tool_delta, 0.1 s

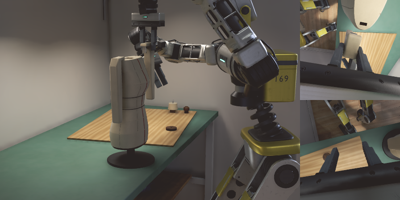R 44 283 1684, 44 87 -20, -38 -2 -93, 56. L -7 132 1574, 0 100 0, -90 0 43, 29. Base. Camera 524, 0 20 98, 100 0 0

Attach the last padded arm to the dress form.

R489498511506476480500 L521516502499500493490
